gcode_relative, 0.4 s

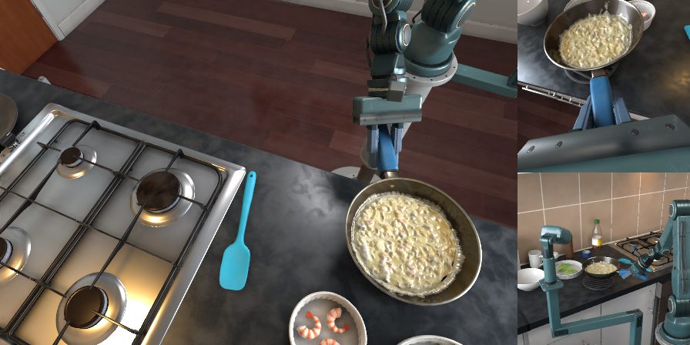R 413 3 86, 59 35 -73, 53 -85 2, 29. Camera 795 -27 601, -42 -29 -86, -48 87 -6

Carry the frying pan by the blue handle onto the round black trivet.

G91 G1 X-1.5 Y6.5 Z-32.8 A-0.2 B0.0 C4.0 S0.0
